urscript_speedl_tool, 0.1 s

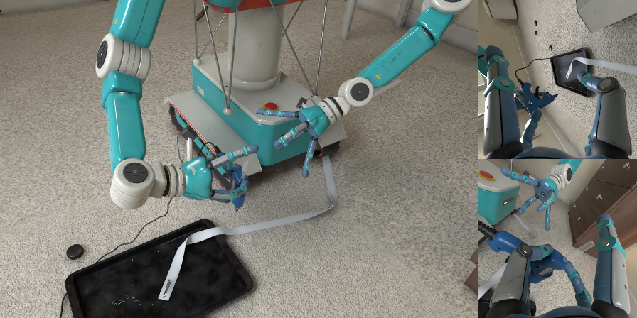R 16 503 557, 88 25 40, 36 20 -91, 25, tips 0 -18 122, 78 0 121, 0 20 122, -80 0 120. L 113 538 709, -81 52 -29, 16 66 73, 81, tips 0 48 124, 92 0 112, 0 -47 124, -93 0 112. Camera 803, 2 64 77, 100 -3 0

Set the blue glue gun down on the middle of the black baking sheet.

speedl(in_tool([-0.100, 0.002, -0.042, 0.17, -0.51, -0.46]), a=5) # right
rq_move(235) # right
set_thumb([0.000, 0.000, 0.000]) # right
set_index([0.000, 0.000, 0.000]) # right
set_middle([0.000, 0.000, 0.000]) # right
set_ring([0.000, 0.000, 0.000]) # right
speedl(in_tool([-0.004, 0.014, -0.104, 0.00, 0.00, 0.00]), a=5) # left
rq_move(0) # left
set_thumb([0.000, 0.062, 0.002]) # left
set_index([0.000, 0.000, 0.000]) # left
set_middle([0.000, -0.050, -0.002]) # left
set_ring([0.000, 0.000, 0.000]) # left
